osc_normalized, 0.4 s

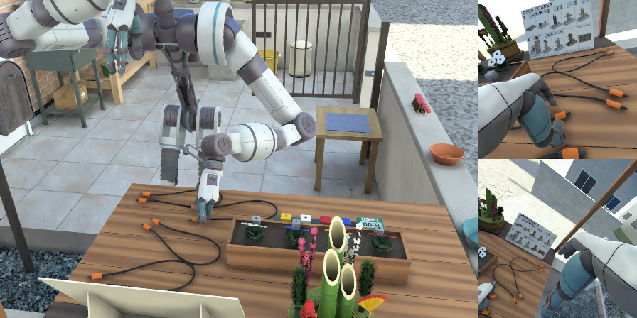R 598 69 566, 1 0 -100, 100 0 1, 119, tips 21 -14 152, 30 130 154, 6 130 155. L 567 225 20, 12 -28 -95, -93 -38 0, 21, tips 24 -28 133, 25 -85 135, 8 -54 93. Camera 1709 598 926, -85 -17 -50, -19 98 -2

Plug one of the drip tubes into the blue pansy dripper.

[0.000, 0.000, 0.000, 0.000, 0.000, 0.000, -1.00, 0.000, 0.000, 0.000, 0.000, 0.000, 0.000, 0.000, 0.000, 0.000, -0.001, 0.001, -0.055, 0.000, 0.000, 0.000, 0.78, 0.003, -0.024, -0.011, 0.011, 0.042, -0.008, 0.002, 0.000, -0.009]
